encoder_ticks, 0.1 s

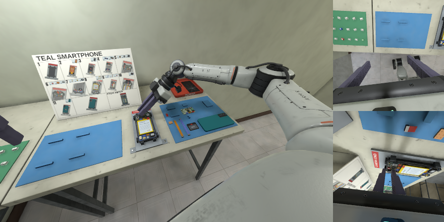R joints 88 49 -91 86 -56 56 -55, 554 -122 47, 13 70 -71, -98 18 0, 19. L joints -34 136 54 100 127 -92 44, 418 249 208, 0 0 -100, 0 -100 0, 128. Torso joints 293. Head -28 42. Camera 144 -40 408, 65 -35 -67, -48 -88 0
3045,2609,1007,3021,1415,2687,1418,19,1657,3594,2668,3183,3498,1001,2549,128,293,1724,2526

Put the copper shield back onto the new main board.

3062,2626,1014,3040,1417,2702,1432,19,1657,3594,2668,3184,3498,1001,2550,128,293,1724,2526
